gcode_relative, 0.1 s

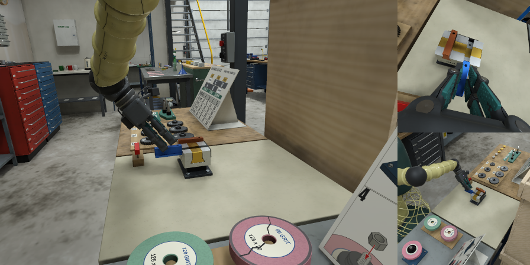R 724 -23 107, 55 -22 -81, -37 -93 0, 15. Camera 394 -668 357, 54 78 -30, 81 -58 -3

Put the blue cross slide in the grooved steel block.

G91 G1 X1.0 Y-0.3 Z0.9 A0.0 B0.0 C0.0 S0.0
